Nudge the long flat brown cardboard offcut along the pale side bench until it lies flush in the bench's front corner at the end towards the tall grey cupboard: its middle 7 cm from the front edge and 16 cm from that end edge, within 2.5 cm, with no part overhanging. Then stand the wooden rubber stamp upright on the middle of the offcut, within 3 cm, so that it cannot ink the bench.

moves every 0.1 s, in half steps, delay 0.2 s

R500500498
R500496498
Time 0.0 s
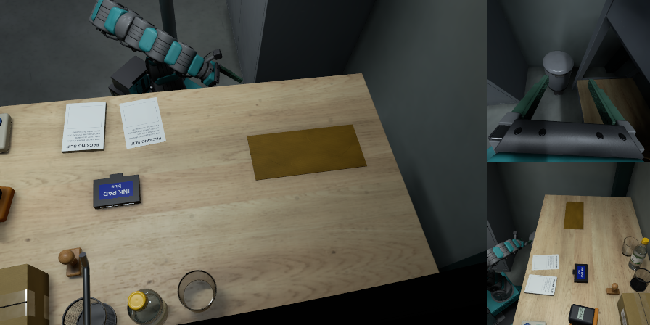C563 R517773463582558497500494400080e408730496

R500484498e500484500
R502470498e500468500
R502458498e500456500
R500448498e500452500
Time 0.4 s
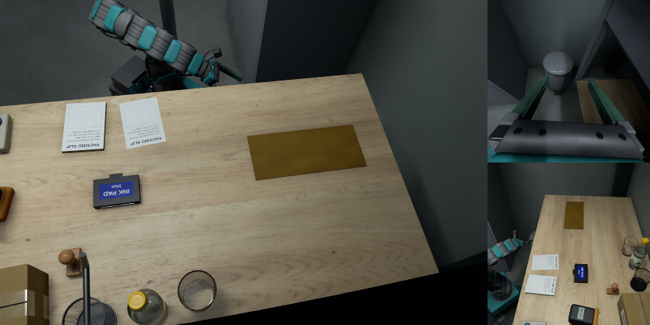C563 R517770462582558497500494400080e408728496

R500450498e500454500
R500456500e500458500
R500462498e500460500
R500460498e500460500
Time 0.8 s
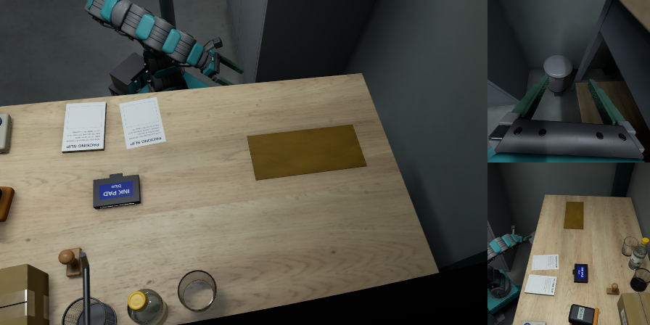C563 R517759462582558497500494400080e408718496

R502460498e500460500
R502462498e500460500
R500470498e500464498
R500484498e498478500
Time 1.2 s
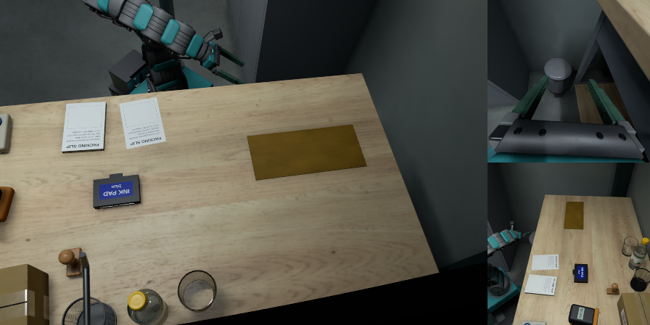C563 R517750463582558497500494400080e408709496

Re500494500
hold
hold
hold
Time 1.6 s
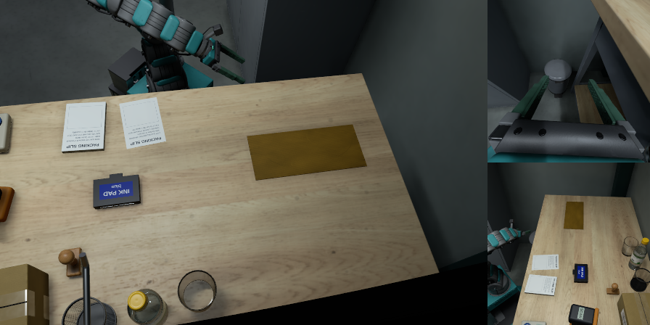C563 R517747463582558497500494400080e408704496

R500496498
R501474492502504500500
R502446484502508502500
R503422478502512502500
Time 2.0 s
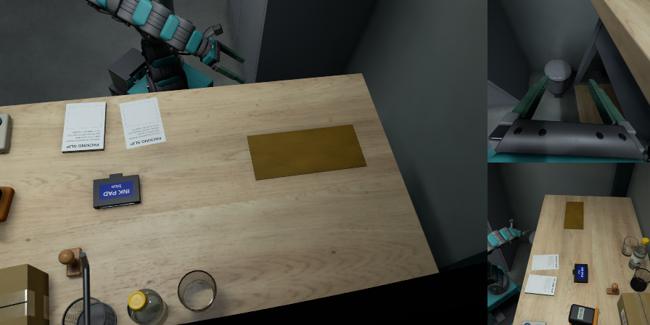C563 R517746462582558497500494400080e408704496

R503406472502516502500
R509402461504518502500
R514408451504516502500e544448499
R520422434502516502500e551456480
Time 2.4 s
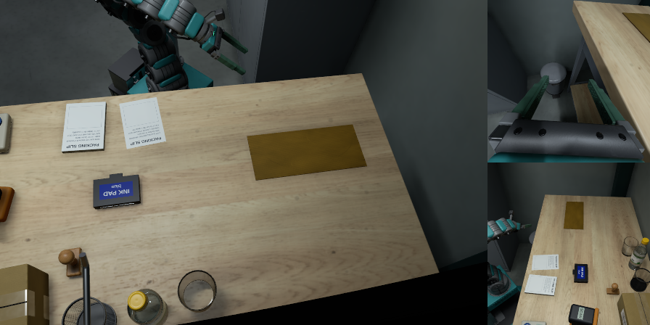C563 R517728457579560489490496401080e412694500

R522440418503516504500e559462463
R528460403503514504500
R529480397503512504500
R529492393502512504500
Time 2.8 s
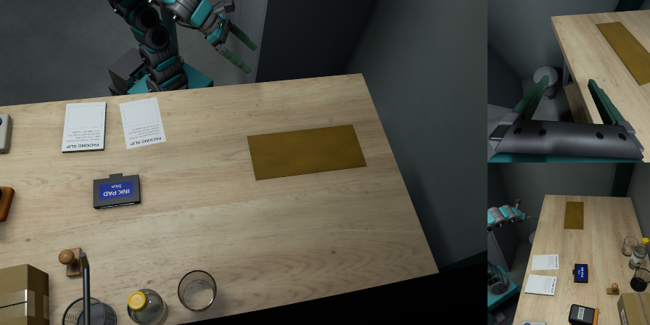C563 R522712442575563482479498402080e424683497

R529496393502510504500
R529500395502510502500
R529502395502510502500
R529502393502512504500
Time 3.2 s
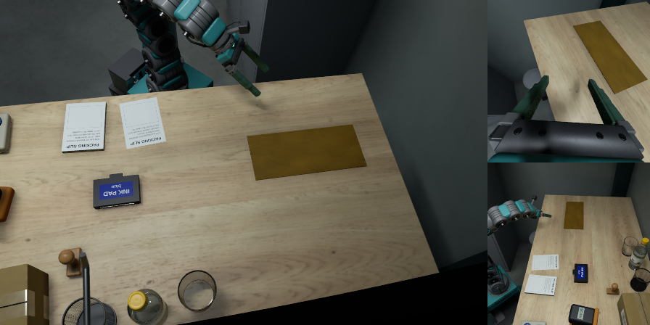C563 R529710420571567478472499404080e439679481

R529506393503512504500
R527510394503510504500
R527516396501508506500
R524524406501506506500
